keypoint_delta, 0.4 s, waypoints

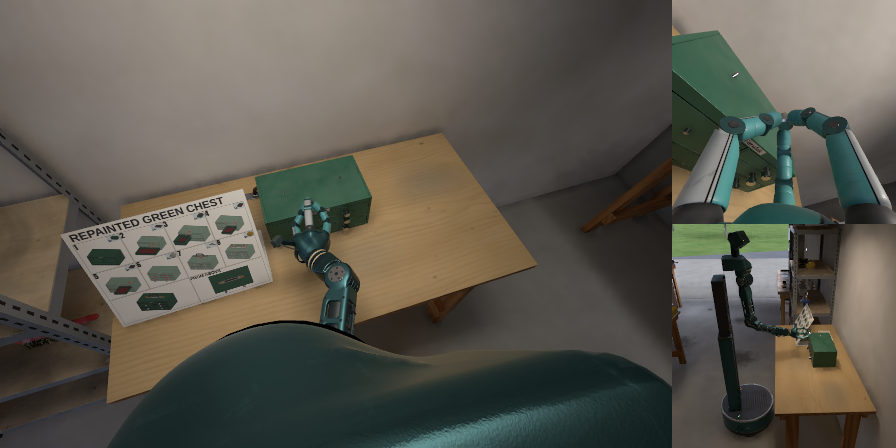R -72 664 483, -11 -4 99, 84 -54 8, 12, tips 0 -12 151, 12 7 152, -15 9 151. Base. Head -26 57. Camera 876, 0 84 54, 100 0 0

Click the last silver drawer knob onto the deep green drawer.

R495571472478520493465482496t499524485i465485473m536481469 B500500500
